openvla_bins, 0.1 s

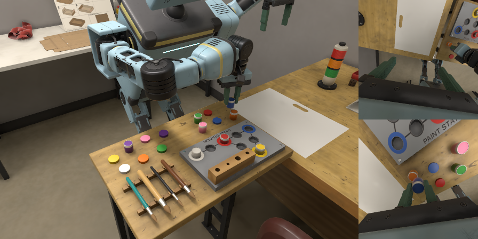R 196 -72 989, -1 81 59, -97 14 -20, 28. L 354 -354 971, 0 80 59, -83 34 -45, 110. Base. Camera 610, 0 -80 -59

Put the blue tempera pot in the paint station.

136 137 117 128 128 128 0 128 128 128 128 128 128 255 128 128 128
